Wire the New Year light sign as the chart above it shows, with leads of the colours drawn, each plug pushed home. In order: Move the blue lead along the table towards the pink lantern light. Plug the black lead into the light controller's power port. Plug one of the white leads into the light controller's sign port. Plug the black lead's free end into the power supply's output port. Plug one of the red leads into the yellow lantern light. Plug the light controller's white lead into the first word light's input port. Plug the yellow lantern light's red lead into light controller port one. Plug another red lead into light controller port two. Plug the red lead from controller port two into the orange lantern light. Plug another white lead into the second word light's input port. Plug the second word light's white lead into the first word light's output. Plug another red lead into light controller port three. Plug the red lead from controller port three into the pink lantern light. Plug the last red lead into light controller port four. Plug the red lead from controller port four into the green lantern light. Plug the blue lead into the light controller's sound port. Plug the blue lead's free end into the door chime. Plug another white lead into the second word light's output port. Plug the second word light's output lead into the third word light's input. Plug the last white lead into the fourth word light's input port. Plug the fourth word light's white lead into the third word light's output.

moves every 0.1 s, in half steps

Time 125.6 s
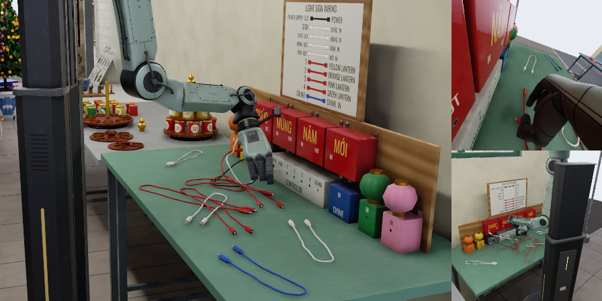C513 R533623677525597502505501400009t522536629i524577631m508552589r486548580e446548656

hold
hold
R484502504498502500500
R471504508498506502500
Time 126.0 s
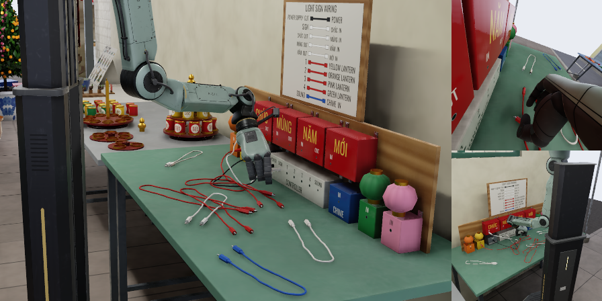C513 R531624677524597501504500400009t522536629i524577631m508552589r486548580e446548656

R467504507498506502500
R473504506500506502500
R482504503
R494502501500500500500
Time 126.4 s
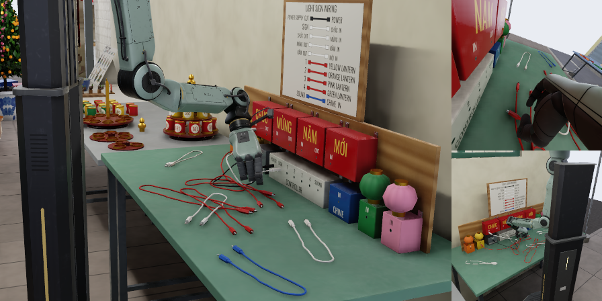C513 R526624678524597500500500400009t522536629i524577631m508552589r486548580e444548656

hold
hold
hold
R510508503499506496500
R519518505501512490500
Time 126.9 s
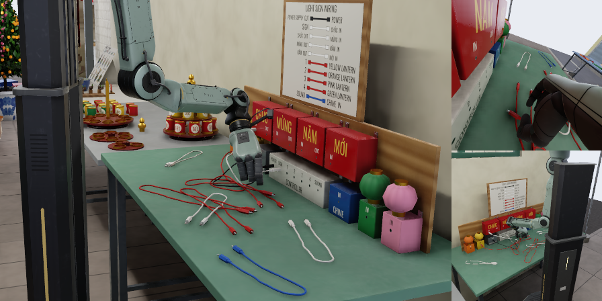C513 R526625678524597500500500400009t522536629i524577631m508552589r486548580e445548656

R519524505500514488500
R512528502499512490500
R508526501499508494500
R502522500
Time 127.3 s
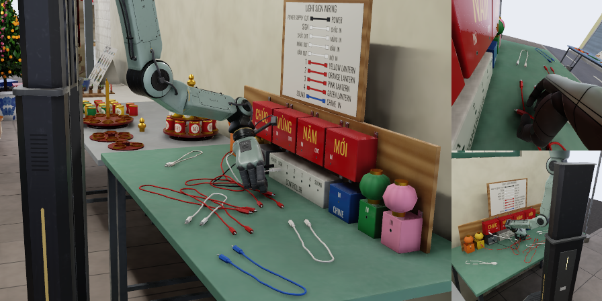C513 R530631679532595496490499400009t522536629i524577631m508552589r486548580e450547660

R502512500
R500504500
R500500500
hold
Rt500499500i500498500
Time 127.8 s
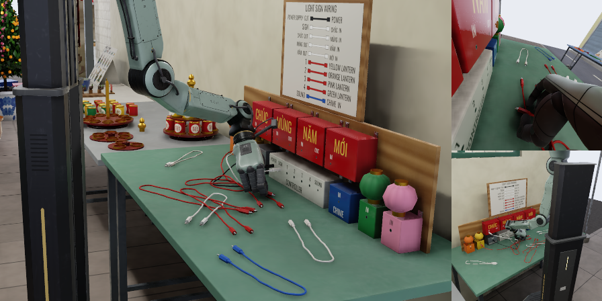C513 R530632679532595496490500401009t522536629i524577631m508552589r486548580e450547661

Rt500502500i500495500
R498500500t500503500i501495500
Rt500504500i501495500
Ri501495500
